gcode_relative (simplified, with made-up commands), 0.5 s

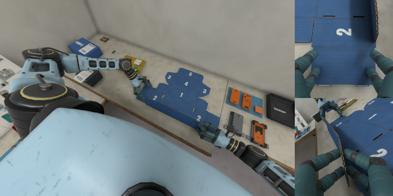R 332 -172 47, 20 92 -33, 82 -34 -46, 0, tips 18 -11 128, 19 5 128, -19 11 129, -19 -4 127. L 398 206 27, 0 -57 -82, -100 0 0, 90, tips 19 53 131, 19 -53 131, -19 -53 132, -19 52 131. Base. Head 29 63. Camera 103 27 600, 40 22 -89, 48 -88 0

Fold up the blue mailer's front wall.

T1 G91 G1 X14.9 Y1.4 Z-4.8 A-3.4 B22.9 C-7.9 S0.0
T2 G91 G1 X0.0 Y0.0 Z0.0 A0.0 B0.0 C0.0 S90.3
T2 M100 (ring) 0.0 1.7 -0.1
